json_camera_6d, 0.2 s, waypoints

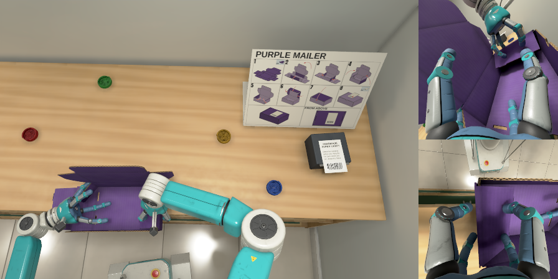R -175 221 944, -17 42 89, -72 -67 18, 73, tips 0 -43 123, 41 0 123, 0 43 123, -40 0 123. L -353 191 937, 92 -38 12, 39 81 -43, 126, tips 0 74 122, 74 0 122, 0 -74 123, -68 0 125. Base. Camera 1845, 1 -34 -94
{"right": {"position": [-0.175, 0.221, 0.944], "rotation": [-0.675, 0.607, -0.419, -0.718, -0.672, 0.182], "gripper": 0.073, "thumb": [0.000, -0.043, 0.123], "index": [0.041, 0.000, 0.123], "middle": [0.000, 0.043, 0.123], "ring": [-0.040, 0.000, 0.123]}, "left": {"position": [-0.353, 0.191, 0.937], "rotation": [-0.061, -0.446, -0.893, 0.391, 0.813, -0.432], "gripper": 0.126, "thumb": [0.000, 0.074, 0.122], "index": [0.074, 0.000, 0.122], "middle": [0.000, -0.074, 0.123], "ring": [-0.068, 0.000, 0.125]}, "base": [0.000, 0.000, 0.000]}

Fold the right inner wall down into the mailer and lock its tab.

{"right": {"position": [-0.177, 0.225, 0.952], "rotation": [-0.692, 0.649, -0.316, -0.716, -0.674, 0.183], "gripper": 0.024, "thumb": [0.000, -0.030, 0.120], "index": [0.024, 0.000, 0.117], "middle": [0.000, 0.024, 0.117], "ring": [-0.024, 0.000, 0.117]}, "left": {"position": [-0.354, 0.197, 0.947], "rotation": [-0.043, -0.457, -0.889, 0.393, 0.810, -0.435], "gripper": 0.119, "thumb": [0.000, 0.074, 0.122], "index": [0.074, 0.000, 0.122], "middle": [0.000, -0.069, 0.125], "ring": [-0.106, 0.000, 0.097]}, "base": [0.000, 0.000, 0.000]}
